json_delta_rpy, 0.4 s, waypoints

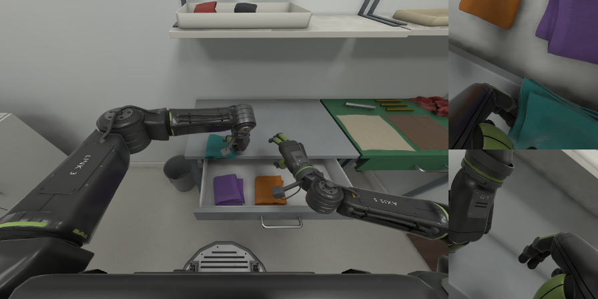R 446 -188 850, 64 12 -76, 75 13 65, 72, tips 15 3 124, 24 90 125, 7 90 125, -10 40 66, -21 39 59. L 530 -17 812, 59 53 -61, 10 70 71, 19, tips 15 -30 124, 24 -64 125, 7 -64 125, -10 -41 63, -22 -40 58. Base. Head 0 50. Camera 99 -2 1279, 64 0 -77, 0 -100 0

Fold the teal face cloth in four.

{"right": {"position": {"x": 0.1, "y": 0.1, "z": 0.0}, "rotation": {"roll": -0.1, "pitch": 0.0, "yaw": 0.0}, "grip": 0.76, "thumb": {"thumb_x": 0.1, "thumb_y": -0.5, "thumb_z": 0.0}, "index": {"index_x": 0.0, "index_y": 0.7, "index_z": 0.0}, "middle": {"middle_x": 0.0, "middle_y": 0.2, "middle_z": 0.0}, "ring": {"ring_x": 0.0, "ring_y": 0.4, "ring_z": -0.4}, "little": {"little_x": -0.5, "little_y": 0.0, "little_z": 0.2}}, "left": {"position": {"x": -2.6, "y": -19.4, "z": 5.4}, "rotation": {"roll": -0.4, "pitch": 0.1, "yaw": 1.5}, "grip": 0.31, "thumb": {"thumb_x": 0.1, "thumb_y": 5.9, "thumb_z": 0.0}, "index": {"index_x": 0.0, "index_y": -5.8, "index_z": 0.0}, "middle": {"middle_x": 0.0, "middle_y": -5.5, "middle_z": 0.0}, "ring": {"ring_x": 0.0, "ring_y": 0.0, "ring_z": 2.0}, "little": {"little_x": 0.9, "little_y": 1.0, "little_z": 1.9}}, "base": {"forward": 0.0, "left": -0.3, "turn_left": 0.0}}
